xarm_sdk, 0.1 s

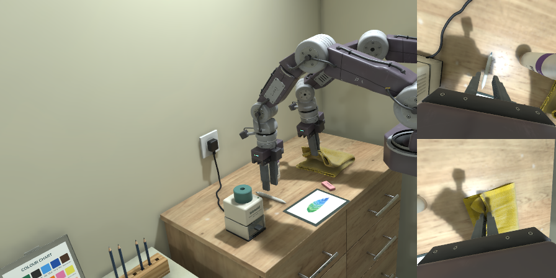R 508 -28 66, 1 -22 -98, 4 -98 22, 6. L 501 249 60, 0 0 -100, 4 -100 0, 33. Camera -308 1177 762, 70 -60 -39, -68 -72 -12
right.set_servo_cartesian([508.1, -28.5, 65.8, 167.6, 0.1, 2.3])
right.set_gripper_position(48)
left.set_servo_cartesian([500.7, 248.6, 60.0, 179.9, 0.2, 2.5])
left.set_gripper_position(252)

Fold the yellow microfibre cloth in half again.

right.set_servo_cartesian([508.5, -26.8, 62.9, 167.8, 0.0, 2.3])
right.set_gripper_position(43)
left.set_servo_cartesian([500.6, 248.6, 60.0, 179.9, 0.2, 2.5])
